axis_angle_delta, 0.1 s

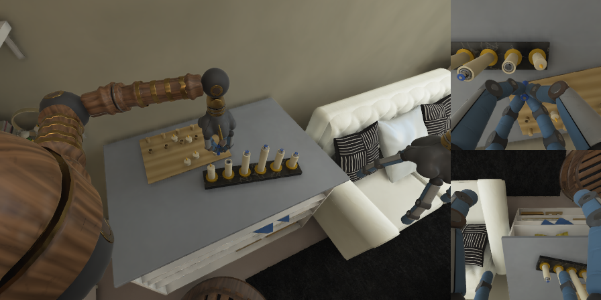R 584 -339 278, 1 -1 -100, 0 100 -1, 195, tips 0 -110 179, 109 0 179, 0 109 179, -109 0 179. L 580 252 197, 0 1 -100, -97 22 0, 8, tips 0 12 178, 15 1 178, 0 -16 178, -13 0 178. Base. Head 22 50. Camera 108 28 805, 59 24 -77, 37 -93 0

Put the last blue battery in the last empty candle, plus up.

right position: 0.0 0.0 0.0; ring: 0.0 0.0 0.0
left position: -0.1 -3.5 0.1; rotation: -0.98 0.05 -0.21 0.3; gripper: 0.0; thumb: 0.0 -1.1 -0.7; index: -1.7 0.0 -1.0; middle: 0.0 1.7 -1.0; ring: 1.7 0.0 -1.0
base: 0.0 0.0 0.0
